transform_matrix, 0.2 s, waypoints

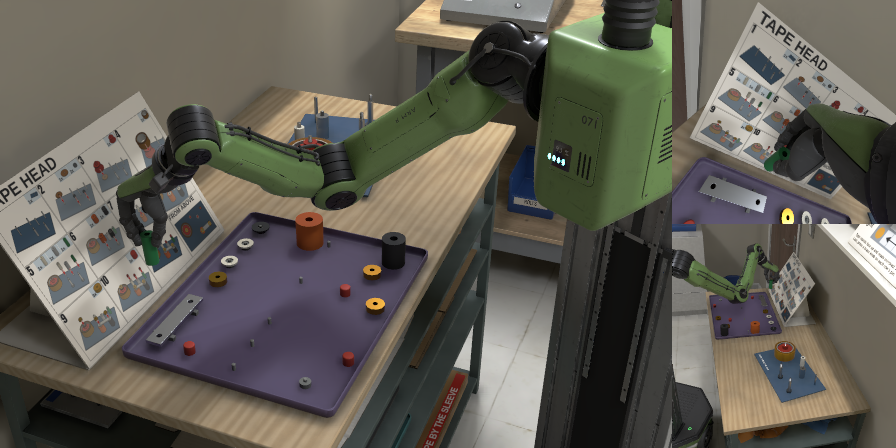R 546 -468 155, -1 0 -100, 37 -93 0, 13, tips 15 31 124, 25 59 126, 6 60 126, -10 43 56. Base. Camera 1030 641 918, -52 -67 -54, -78 62 -2
matrix: 0.927 0.374 -0.006 0.546 0.374 -0.927 0.002 -0.468 -0.005 -0.004 -1.000 0.155; gripper: 0.013; thumb: 0.015 0.031 0.124; index: 0.025 0.059 0.126; middle: 0.006 0.060 0.126; ring: -0.010 0.043 0.056
base: 0.000 0.000 0.000

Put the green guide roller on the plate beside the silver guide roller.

matrix: 0.926 0.377 -0.003 0.546 0.377 -0.926 0.004 -0.466 -0.001 -0.004 -1.000 0.155; gripper: 0.000; thumb: 0.018 0.050 0.118; index: 0.022 0.048 0.122; middle: 0.006 0.053 0.123; ring: -0.010 0.042 0.056
base: -0.032 -0.001 0.040
